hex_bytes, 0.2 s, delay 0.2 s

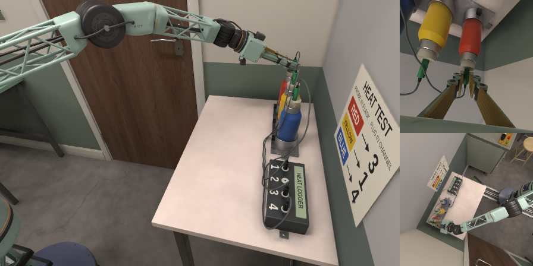R 369 464 1000, 89 46 1, -1 0 100, 16. Camera 731, -5 64 77, 100 7 0

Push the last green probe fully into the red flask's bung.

800800800800800800D20
